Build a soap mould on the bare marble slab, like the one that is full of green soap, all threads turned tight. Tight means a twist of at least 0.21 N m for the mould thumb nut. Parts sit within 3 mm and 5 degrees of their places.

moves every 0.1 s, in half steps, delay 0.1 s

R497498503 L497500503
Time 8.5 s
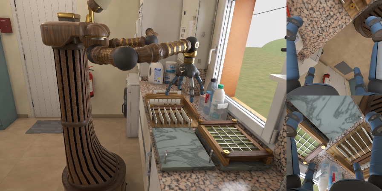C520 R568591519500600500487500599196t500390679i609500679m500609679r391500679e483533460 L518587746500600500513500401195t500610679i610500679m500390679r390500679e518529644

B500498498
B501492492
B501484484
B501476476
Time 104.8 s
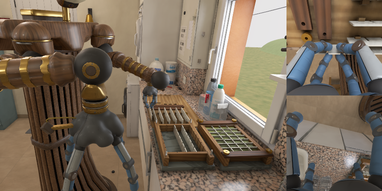C520 R476591355500600500545500589196t500390679i609500679m500609679r391500679e372533355 L522658617500600500576500435022t500521679i521500679m500479679r479500679e529572515

hold
Lt500497500i498500500m500503500r504500499
Lt500495500i496500500m500505500r506500499
Lt500495500i496500500m500505500r506500500
Lt500495500i495500500m500505500r505500500
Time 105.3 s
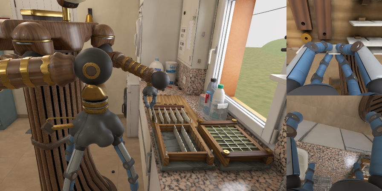C520 R476591355500600500545500589196t500390679i609500679m500609679r391500679e372533355 L522658617500600500576500435016t500518679i518500679m500482679r483500679e529572515

Lt500495500i495500500m500505500r505500500
Lt500499500i495500500m500506500r506500500
Lm500501499r500500499
Lt500496497i495500497m500505496r505501496
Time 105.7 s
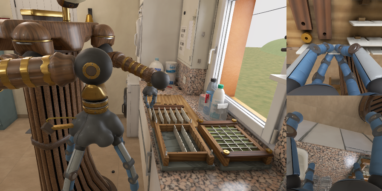C520 R476591355500600500545500589196t500390679i609500679m500609679r391500679e372533355 L522657617500600500576500435010t500515680i515500680m500486680r486499680e529572515

Lt500491496i492499494m501509494r509501494
Lt500490495i489499493m501512493r513501493
L498496502
L498480502m501512494
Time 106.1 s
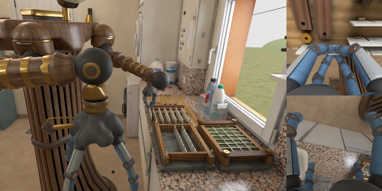C520 R476591355500600500545500589196t500390679i609500679m500609679r391500679e372533355 L522658617500600500576500435006t500513679i513501678m499487678r487499678e529572515

L502460498r512502494
L508440473m501511494
L518430443
L524432417
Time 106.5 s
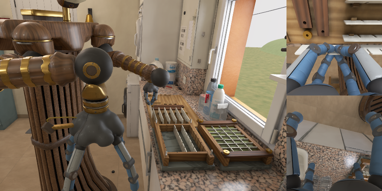C520 R476591355500600500545500589196t500390679i609500679m500609679r391500679e372533355 L523647613500600500576500435006t500513679i513501678m499487678r487499679e528567512

L529442401
L531456394i491498495r512503493e416442402
L533468392
L532480390
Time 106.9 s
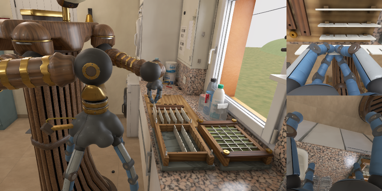C520 R476591355500600500545500589196t500390679i609500679m500609679r391500679e372533355 L529636590500600501576501435006t500513679i513501678m499487678r487499679e513554492

L531490386
L529496383
L527498383e401478445
L527498383e410474455
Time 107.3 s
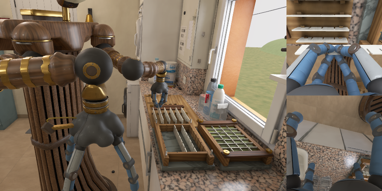C520 R476591355500600500545500589196t500390679i609500679m500609679r391500679e372533355 L536634564500600501576501435006t500513679i513501678m499487678r487499679e491548475

L527498385
L527500385i491497495m502511494r512504493
L527500383
L527502383e438492481
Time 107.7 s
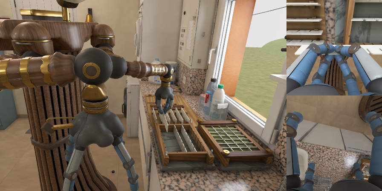C520 R476591355500600500545500589196t500390679i609500679m500609679r391500679e372533355 L542634538499600501576501435006t500513679i513501678m499487678r487499679e471544467

L527502383e448490487
L526506387e457492489
L524510398
L518514426
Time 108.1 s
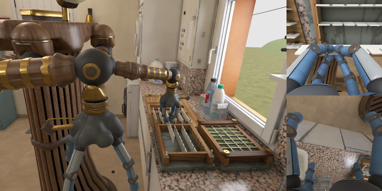C520 R476591355500600500545500589196t500390679i609500679m500609679r391500679e372533355 L548635512499600501576501435006t500513679i513501678m500487678r487499679e459543464

L509524459
L505516485
Lr512505493
hold
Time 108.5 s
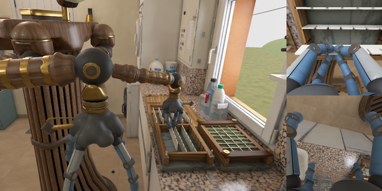C520 R476591355500600500545500589196t500390679i609500679m500609679r391500679e372532355 L550639503499600501576501435006t500513679i513501678m500487678r487499679e457545463

hold
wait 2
L498498502
hold
hold
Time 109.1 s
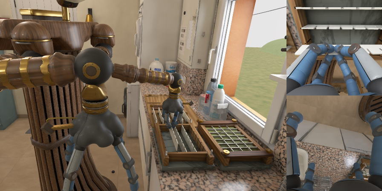C520 R476591355500600500545500589196t500390679i609500679m500609679r391500679e372532355 L549638503500600500576500435006t500513679i513501678m500487678r487499679e456545463

L498500502496500499500
L500502500492498500500i491496495m503510494r512506492
L500504502
L498504502
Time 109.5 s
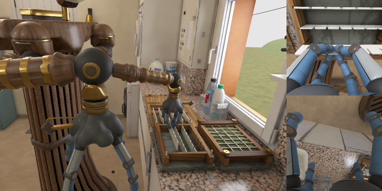C520 R476591355500600500545500589196t500390679i609500679m500609679r391500679e372532355 L550639503500600497577498436006t500513679i513501678m500487678r487499678e457544463

L498504502
L498504502
L499506504
L499510504
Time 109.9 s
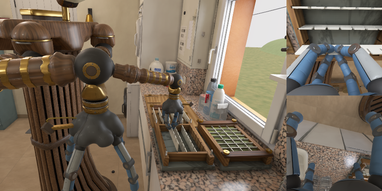C520 R476591355500600500545500589196t500390679i609500679m500609679r391500679e372532355 L549640503500600497577498436006t500513679i513501678m500487678r487499678e458545463

L498514502
L498516502
L498524502
L498534502e511518504
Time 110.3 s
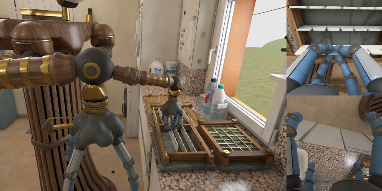C520 R476591355500600500545500589196t500390679i609500679m500609679r391500679e372532355 L550644503500600497577498436006t500513679i513501678m500487678r487499678e458547463

L499538504
L498536502
L498526502
L499516504
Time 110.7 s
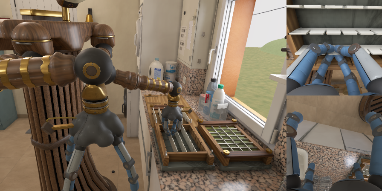C520 R476591355500600500545500589196t500390679i609500679m500609679r391500679e372533355 L549652503499600497577499436006t500513679i513501678m500487678r487500678e459551464

hold
L498502502
hold
hold
Lt499494496i494496496m502507496r509504495
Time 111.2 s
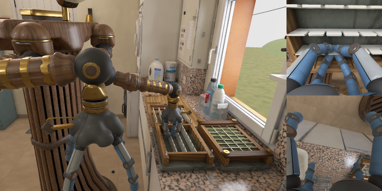C520 R476591355500600500545500589196t500390679i609500679m500609679r391500679e372533355 L549654503500600497577498436006t500513679i513501678m500487678r487499678e459553464

L500496502t500498499i498499499m501503499r503502499
Lt500501500i501500500m500499500r499500500
Lt500501500i501500500m500499500r499500500
Lt500502500i502500500m500498500r498500500
Lt500502500i503499500m501498500r498501500
Lt500506500i506499500m501494500r494501499
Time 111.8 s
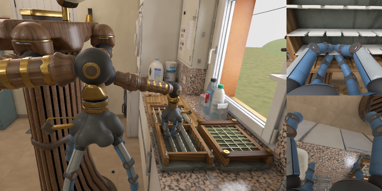C520 R476591355500600500545500589196t500390679i609500679m500609679r391500679e372533355 L550653503500600497577498436011t500515679i515501678m499485679r485499679e459553464

Li506499501r494501500
Li504500501r496501500
Li502500501
hold
L498498502
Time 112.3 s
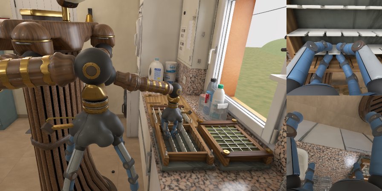C520 R476591355500600500545500589196t500390679i609500679m500609679r391500679e372533355 L550653503500600497577498436021t500521679i520500679m500480679r480500679e459553464

L498494502
L499476504
L498458509
L493450534e504472499
L486454567e519476504
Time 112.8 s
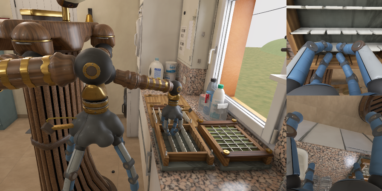C520 R476591355500600500545500589196t500390679i609500679m500609679r391500679e372533355 L550648503500600497577498436022t500521679i520500679m500480679r480500679e459550464

L484468594e532488507
L484484608502500502500e539504510
L482490611e546508512
L482492611e550508513
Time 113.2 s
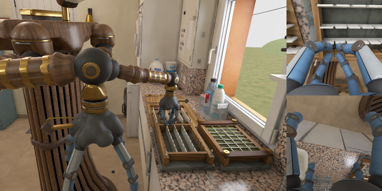C520 R476591355500600500545500589196t500390679i609500679m500609679r391500679e372532355 L547641521500600497577498436022t500521679i520500679m500479679r480500679e464547465

L480492611502500500500e555510518
L480490611e560508521
L480492611502500502500
L482490611502500502500
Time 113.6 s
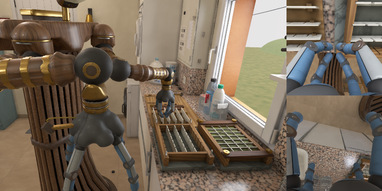C520 R476591355500600500545500589196t500390679i609500679m500609679r391500679e372533355 L543640545500600498577498436022t500521679i520500679m500479679r480500679e477548469

L484490608
L481494599502500502500
L485494577
L490494554502500500500e534502521
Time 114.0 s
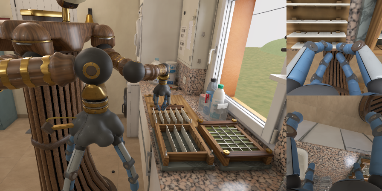C520 R476591355500600500545500589196t500390679i609500679m500609679r391500679e372533355 L539638568500600499577500436022t500521679i520500679m500479679r480500679e494552477

L494496528
hold
hold
L500500502
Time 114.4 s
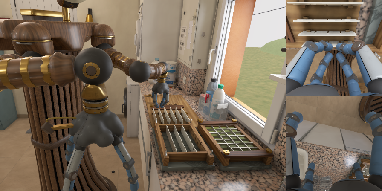C520 R476591355500600500545500589196t500390679i609500679m500609679r391500679e372533355 L538637575500600500577500436022t500521679i520500679m500479679r480500679e499552481

hold
hold
L499500504
L499502504
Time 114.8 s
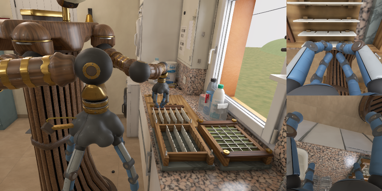C520 R476591355500600500545500589196t500390679i609500679m500609679r391500679e372533355 L538637575500600500577500436022t500521679i520500679m500479679r480500679e499552481

hold
hold
hold
L511516504
L524536505
